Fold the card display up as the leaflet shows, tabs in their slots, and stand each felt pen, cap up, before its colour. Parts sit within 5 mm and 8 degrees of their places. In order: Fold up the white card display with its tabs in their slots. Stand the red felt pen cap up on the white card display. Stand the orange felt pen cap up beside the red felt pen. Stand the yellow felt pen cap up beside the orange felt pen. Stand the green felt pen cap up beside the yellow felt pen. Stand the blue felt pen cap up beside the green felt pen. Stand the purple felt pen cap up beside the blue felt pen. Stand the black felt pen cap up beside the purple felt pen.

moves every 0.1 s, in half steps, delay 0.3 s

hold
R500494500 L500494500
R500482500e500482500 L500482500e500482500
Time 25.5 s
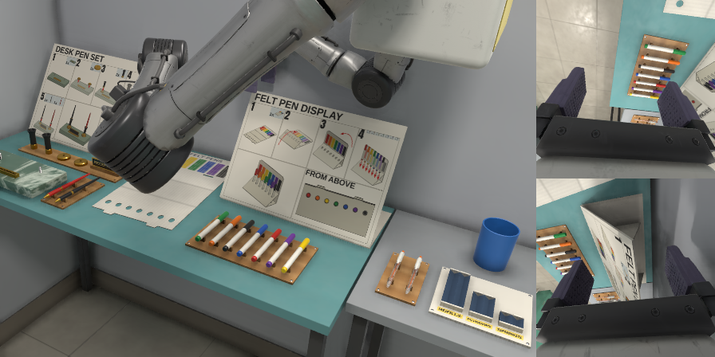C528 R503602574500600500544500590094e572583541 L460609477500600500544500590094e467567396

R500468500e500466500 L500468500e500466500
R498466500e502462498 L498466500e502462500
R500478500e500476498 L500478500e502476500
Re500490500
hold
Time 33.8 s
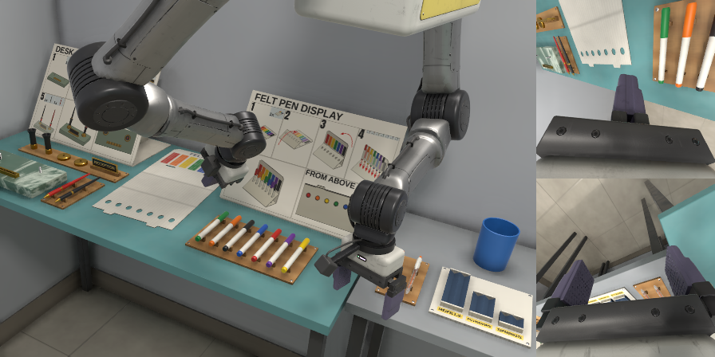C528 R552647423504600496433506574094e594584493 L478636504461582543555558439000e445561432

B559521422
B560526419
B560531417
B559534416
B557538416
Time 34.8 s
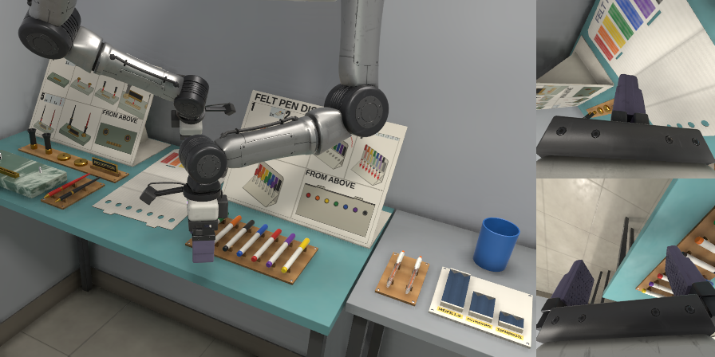C528 R476647456501600495485506599094e549584491 L458636565492582557512558419000e392561522

B530542432
B525540437
B520537442
B516532448
B513528455
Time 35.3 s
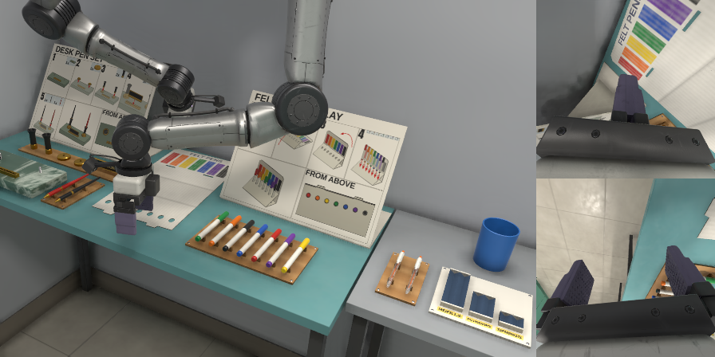C528 R441647475499600495513506599094e521584488 L454636584508582557489558419000e378561562

L504500500 B509524463
B506519471
B505513478
B503508486
B501504494
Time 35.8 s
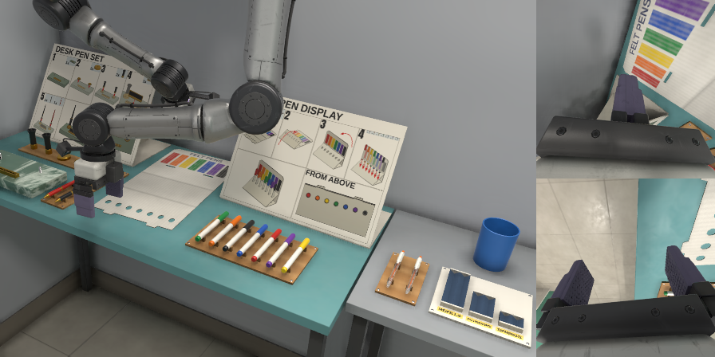C528 R420647487498600495532505595094e501584485 L454636592518582555474558423000e375561584

hold
hold
hold
hold
hold
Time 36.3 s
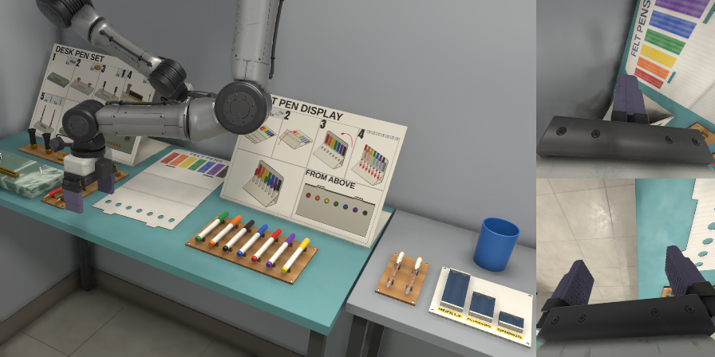C528 R416647490498600495536506593094e496584484 L454636593521582554471558424000e375561589

hold
R504516500 L512524516
R508534502 L524550534
R514544502 L536568546
R514546502 L538574552
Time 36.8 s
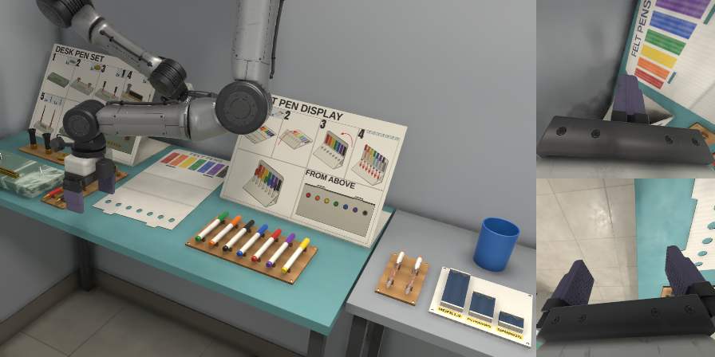C528 R416647490498600495536505593094e497584484 L454637593521582554471558424000e375561589

R512546502 L536574550
R510542502500502500500 L534568546e574514476
R510536502 L530558540498502500500
R508528502 L522546530
R504516502 L512526516
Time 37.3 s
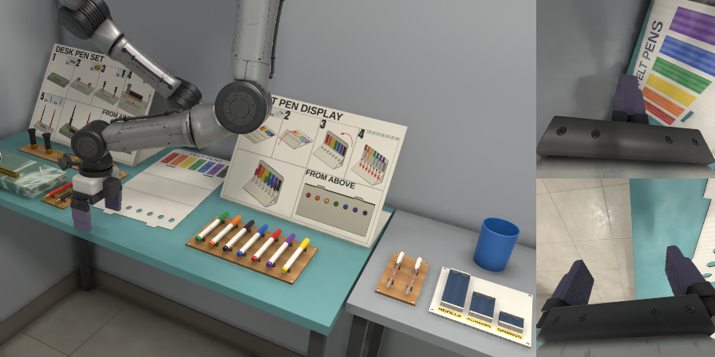C528 R419659490498600495536505593094e496584486 L464656606521582554471558424000e389566584

hold
hold
R500500500
L500504502
L502522506
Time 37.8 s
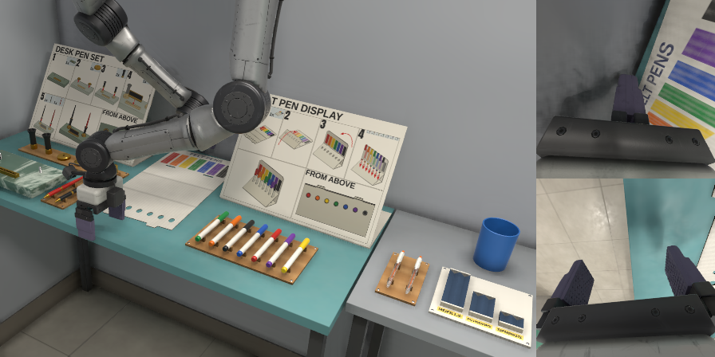C528 R420664490498600495537505593094e495585486 L468664611521582553470557424000e401568579

L504538506
L502538502
L500526498498500502500
L492514488486500506500
L490506474472500510500
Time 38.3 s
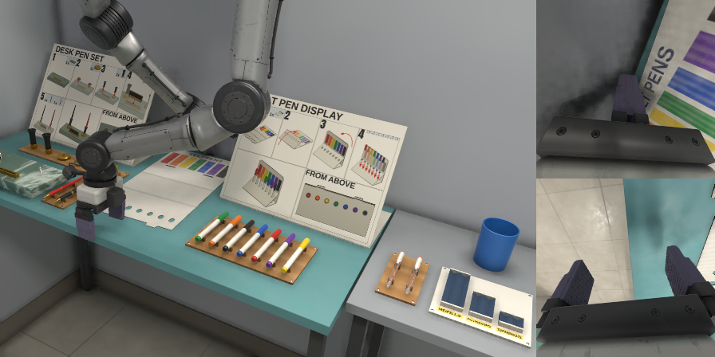C528 R420664490498600495537505593094e496585486 L468669612521582553470557424000e406569575

L486506464464500514500
L484508462462500516500
L486508466462500516500
L486506466464500514500
L490506472478500508500
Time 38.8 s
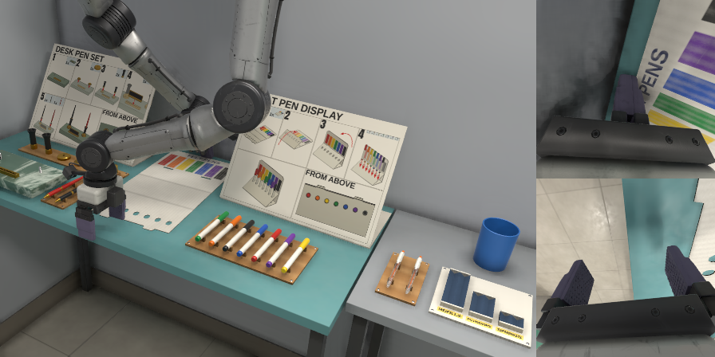C528 R420664491498600495537505593094e495585486 L467672608514592536466538414000e407569575

hold
hold
hold
R500522504 L500504496498500500500
R500542508 L500504498
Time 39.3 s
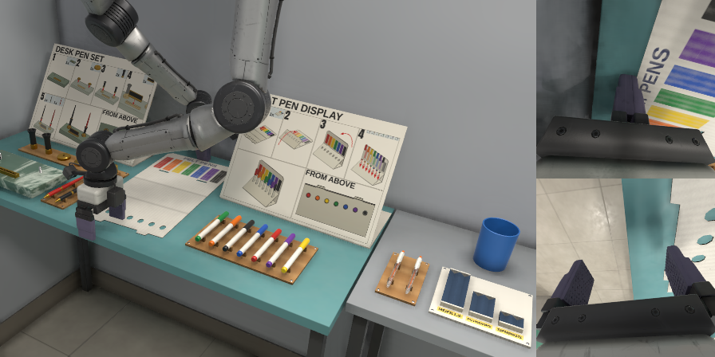C528 R420664491498600495537505593094e496585486 L465672603507598517464518409000e409567576

R500540508
R500524504
R504510504 L498504496
R504502504 L498504492
R502500504
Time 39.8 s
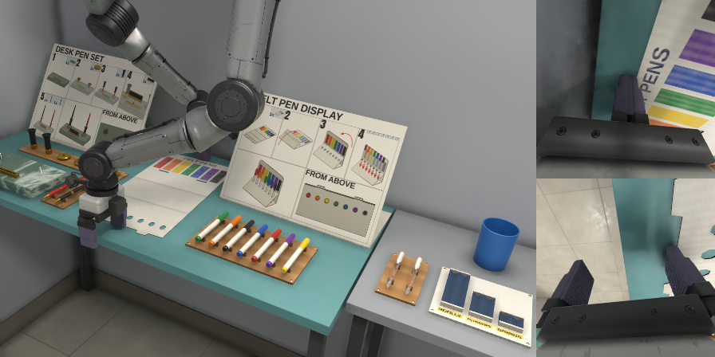C528 R420671492498600495536505593094e492585488 L465672603506598516464517408000e409567576

R502496504
R502490504
R502484504
R504476506
R504472508
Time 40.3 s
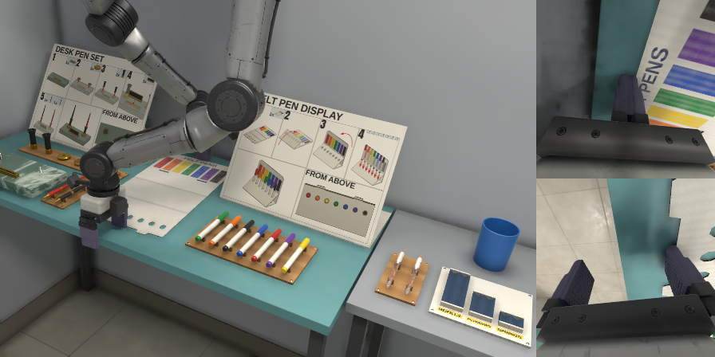C528 R421671493498600495536506593093e492585489 L465672603507598517464518409000e409567576

R504468510e520502506
R506466514 L498504492
R508460520
R510456524504500498500
R512460534512500496500
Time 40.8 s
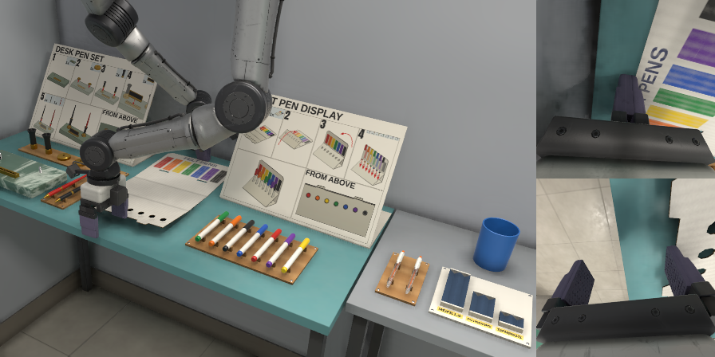C528 R421664494498600494537506593093e496585488 L465672603507598517464518409000e409567576

R516466540522500492500
R518468548528500490500
R522472554530500488500
R526480566532500486500
R530490574534500486500 L498504494
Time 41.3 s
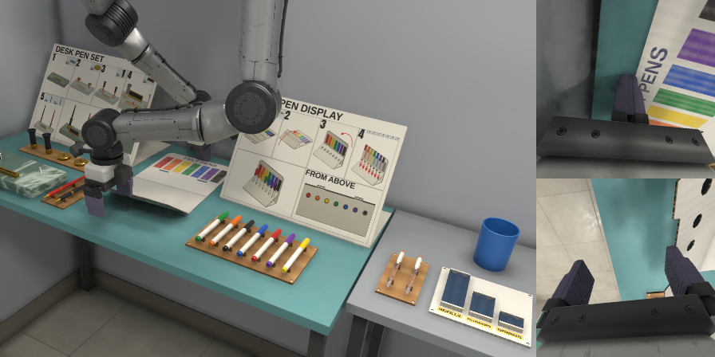C528 R424653500501600504537496593093e501585489 L465672603507598517464518409000e408567576

R532502580534500486500e510504536
R532514580534500488500e506504542
R532526582532500488500 L500504496
R530528578530500488500
R526528568518500492500
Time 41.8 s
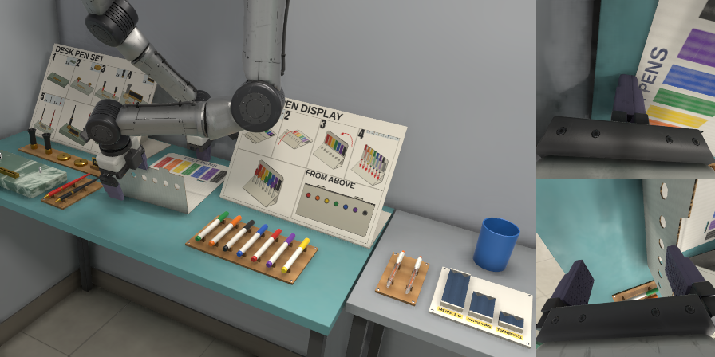C528 R431649518514593535534463586094e503586493 L465672603507598517464518409000e409567576

R524530558506500498500 L500504498500500500500
R520532548
R518534540
R512532530
R510528522
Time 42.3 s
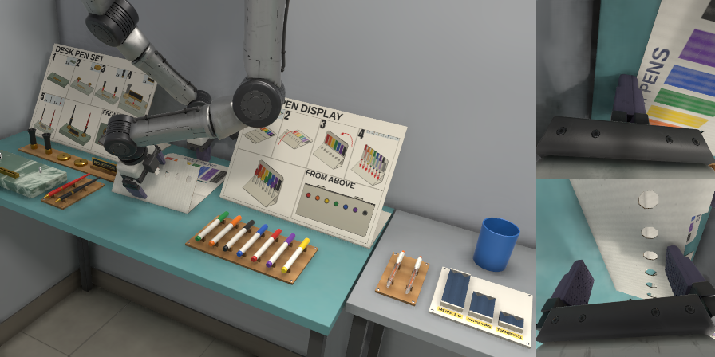C528 R438657537520584551531445578094e504586503 L465672603506598516464517408000e409567576

R506526516500500500500
R504524508
R502514504
hold
hold
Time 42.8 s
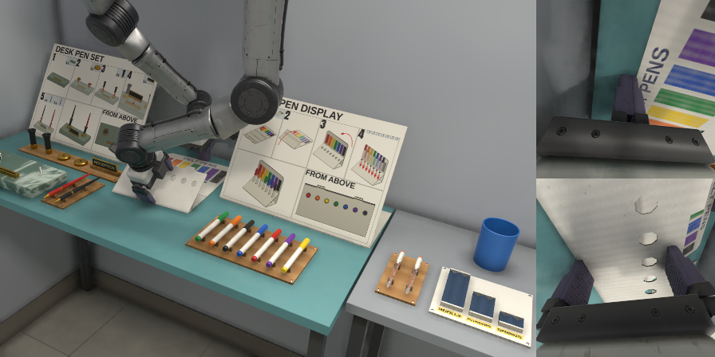C528 R441665544520584551531445578094e502586507 L465672603506598516464517408000e409567576

R502508502 L498504494
L498504492
L498500492
L498494492
L498486494e488492518
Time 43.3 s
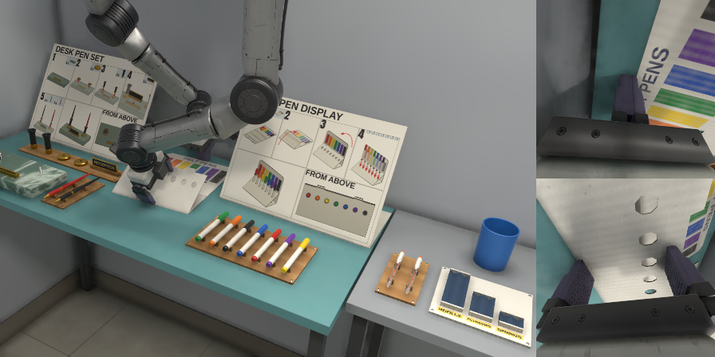C528 R441665545520585549531447579093e502586508 L465672603507598516464518409000e409567576

Re496500510 L498480494e484488524
L498472492502498506500
L496462492504498512500
L496456488504496516500
L494450484506496520500
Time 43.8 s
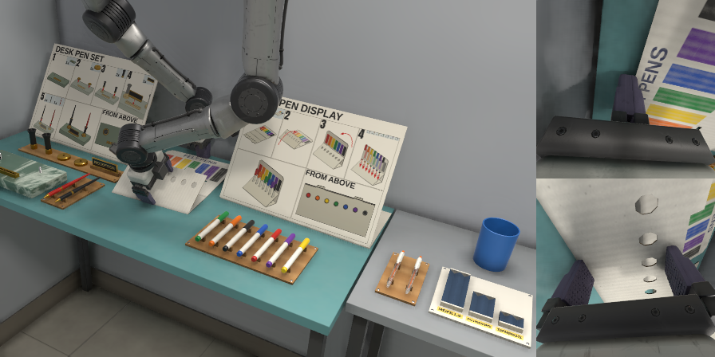C528 R441665544520585549531447579093e502586508 L464669603506598517464518409000e406566579

L492444478508496524500
L490440474508496524500
L488436466506496516500
L484432460e470478532
L480434450e464478532
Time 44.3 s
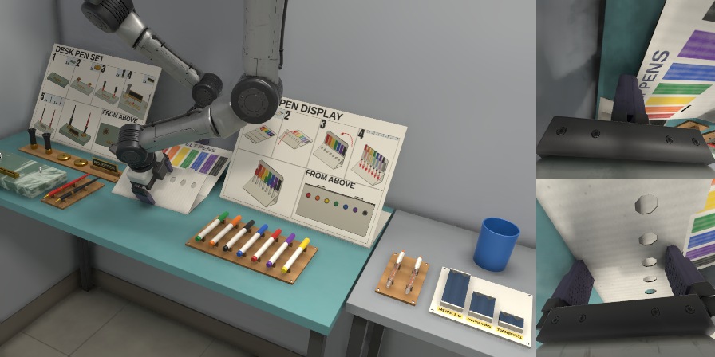C528 R441665544519585549531447579094e502586509 L463655600489597523464518409000e404561586

L478436442
L476442434
L474450430
L474460428
L474470428
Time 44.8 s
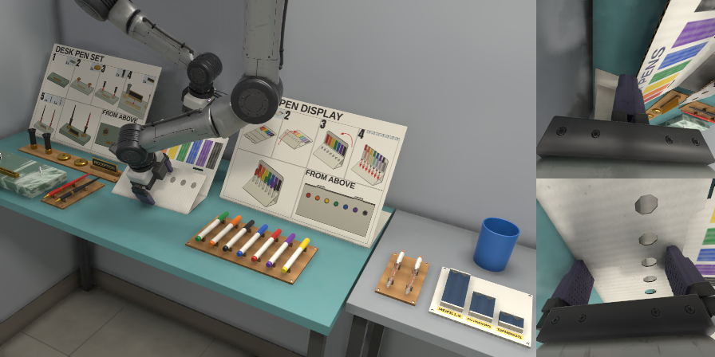C528 R441665544519585549532447579094e502586508 L459637589484595525464518409000e396556594

L476480436
L480484450
L484488462500500500500e496504496
L488492470
R504508504506500498500 L490494476
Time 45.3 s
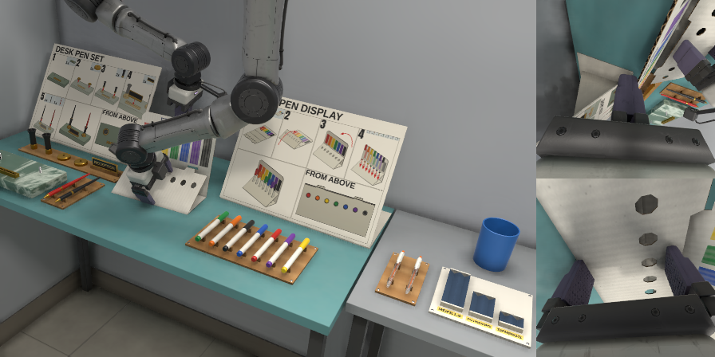C528 R441665544519585549531447579093e502586509 L452628571484596525464517409000e390557594

L490496476
R504506504508500496500 L490496476
R504506504510500496500 L490498476
R504506504 L490500474
R504506504508500496500 L492500478
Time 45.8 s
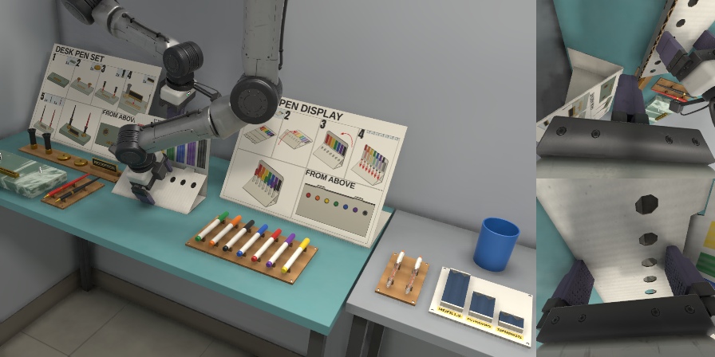C528 R441665544520584550531446578093e502586508 L449626563484595525463518409000e389558592

L492500480
R504508504506500498500
L502502508
L510504526
L510502526
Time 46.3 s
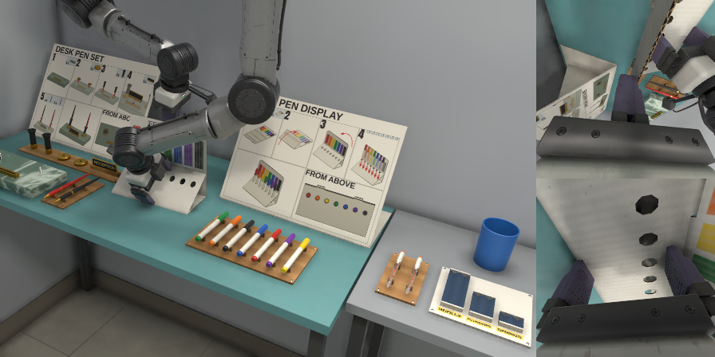C528 R441664544522581555530441575093e501586508 L447625558484595525463518409000e388560590

hold
hold
L500500502
hold
hold
R502498498504500498460 L502482504500500500540
